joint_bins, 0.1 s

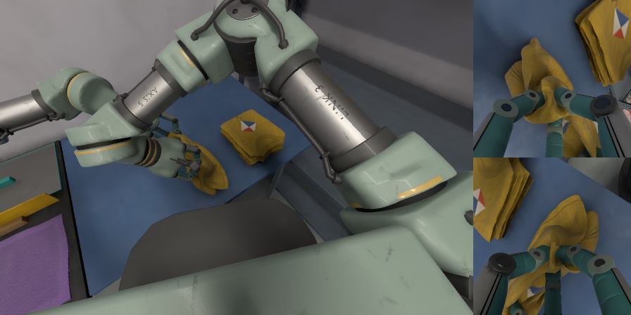R joints 109 -15 -109 101 -121 118 135, 382 48 140, 28 -46 -84, -36 76 -54, 4, tips 0 -9 147, 8 7 147, -9 7 146. L joints 89 46 -91 110 -103 66 -23, 506 104 140, 16 -52 -84, 36 -76 54, 6, tips 0 10 146, 4 -7 146, -14 -4 147. Torso joints 326. Base. Head -12 54. Camera 97 -12 551, 57 -12 -82, -20 -98 0

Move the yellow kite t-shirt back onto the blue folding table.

125 127 129 127 127 126 130 54 128 128 128 128 128 128 128 128 128 128 130 126 129 127 130 127 53 128 128 128 128 128 128 128 128 128 128 128 128 128 128 128
